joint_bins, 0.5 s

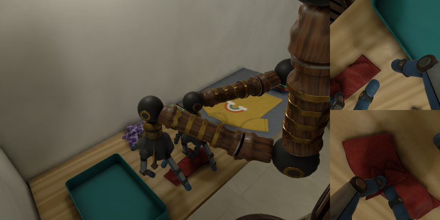R joints 13 26 -83 86 25 -90 -24, 451 130 47, 0 -1 -100, -4 100 -1, 0, tips 0 -10 180, 116 0 177, -2 10 179, -116 0 177. L joints 68 -16 -43 118 -11 -105 -111, 436 337 126, 1 0 -100, -14 99 0, 38, tips 0 29 179, 146 0 158, 0 -28 179, -146 0 158. Torso joints 597. Base. Camera -43 625 778, 67 -48 -57, -63 -78 -8

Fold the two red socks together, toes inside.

128 128 128 126 128 130 127 0 128 124 131 130 128 127 128 132 133 126 128 127 128 128 128 128 128 128 128 50 128 128 128 128 128 128 128 128 128 128 128 128 128 128 128 128
